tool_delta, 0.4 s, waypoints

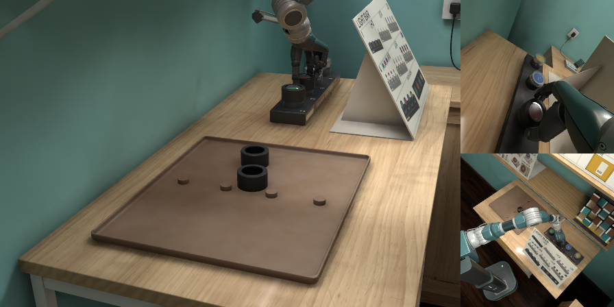R 182 417 1465, 0 100 0, 60 0 80, 67, tips 13 5 124, 24 87 126, 6 87 126, -10 40 61, -21 39 56. Base. Camera 494, -1 39 92, 100 3 0

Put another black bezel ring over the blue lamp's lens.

R495493473500500500501t501501500i500500500m500500500r500500503l500500502 B500500500
